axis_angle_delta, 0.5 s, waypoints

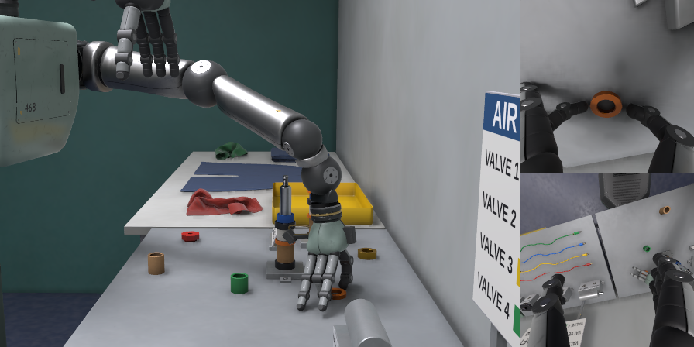R 432 -220 438, 0 0 -100, 0 100 0, 126, tips 0 -75 145, 23 74 147, 0 74 147, -23 74 147. L 709 32 4, 14 -6 -99, 35 94 0, 52, tips 0 35 131, 23 -100 132, 0 -34 133, -23 -102 129. Base. Camera 800 -1115 445, -20 96 -18, 98 21 0

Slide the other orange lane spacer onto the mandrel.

right position: 0.1 0.1 0.0; rotation: -0.75 0.62 0.24 0.1
left position: 0.0 0.0 -0.4; rotation: 0.70 0.71 0.11 0.2; gripper: 4.1; thumb: 0.0 -0.5 -0.2; index: 0.0 -0.3 -0.2; middle: 0.0 0.6 -0.2; ring: 0.0 0.0 0.1
base: 0.0 0.0 0.0
